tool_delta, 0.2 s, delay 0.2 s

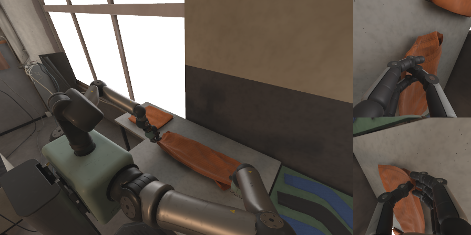R 300 825 483, 24 91 35, -58 42 -70, 0, tips 0 -5 143, 23 5 144, 0 12 147, -23 6 145. L -168 814 867, 26 90 35, 58 -43 69, 0, tips 0 -7 141, 23 15 138, 0 -19 152, -23 13 138. Base. Camera 924, -2 59 81, 100 4 0

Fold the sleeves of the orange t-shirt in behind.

R501535514500500500501t500505498i500500500m500492497r500499500 L499463514500500500500t500481483i500500500m500536484r500500500
